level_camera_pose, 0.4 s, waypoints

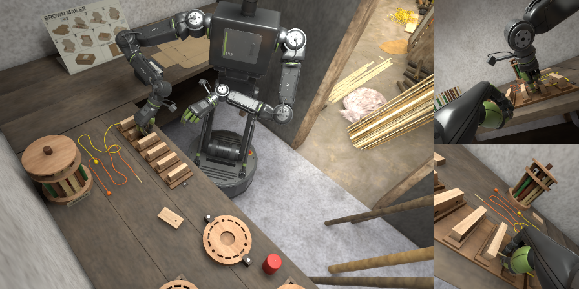R -228 961 823, 0 100 -1, -74 -1 -67, 0, tips 15 38 125, 16 55 126, 6 44 73, -9 40 65, -21 39 58. L -65 924 870, -56 77 -30, 43 58 69, 0, tips 16 -41 124, 24 -50 125, 6 -50 125, -10 -41 60, -22 -40 55. Base. Camera 1001, 7 77 63, 100 -9 0
R443740456500600499426499433000t500500500i500500500m500500500r500500500l500500500 L484731467444577470543558569000t500500500i500500500m500500500r500500500l500500500 B500500500

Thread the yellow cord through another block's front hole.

R445740453502600497426499433000t500502499i500498499m500500501l500500501 Lt500498499i500502499m500501499
